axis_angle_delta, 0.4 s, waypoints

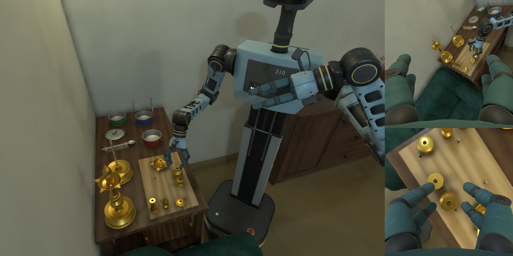R 390 -274 104, 45 14 -88, 29 -96 0, 42, tips 19 -29 131, 19 29 131, -19 29 131, -19 -29 131. L 425 49 571, 19 -83 -53, -91 6 -42, 112, tips 19 66 131, 19 -66 131, -19 -66 131, -19 66 131. Base. Camera 980 155 867, -69 -40 -60, -52 86 2

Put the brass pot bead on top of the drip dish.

right position: 0.0 0.0 -2.1; gripper: 4.2; thumb: 0.0 0.0 0.0; index: 0.0 0.0 0.0; middle: 0.0 0.0 0.0; ring: 0.0 -0.1 0.1
left position: 0.0 0.0 0.0
base: 0.0 0.0 0.0
